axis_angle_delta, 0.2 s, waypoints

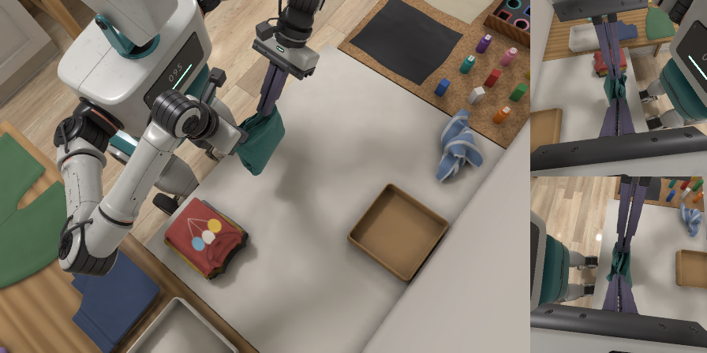R 361 -56 241, 6 38 -92, 99 -17 0, 3. L 375 26 243, -10 -56 -82, -99 16 0, 4. Base. Camera 692 -330 1065, -26 25 -93, 85 52 -10

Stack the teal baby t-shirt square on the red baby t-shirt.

right position: -0.7 -3.3 0.6; rotation: -0.47 0.27 0.84 1.1; gripper: 0.0
left position: -0.9 -3.3 0.5; rotation: -0.53 -0.43 0.73 1.0; gripper: 0.2
base: 0.0 0.0 0.0
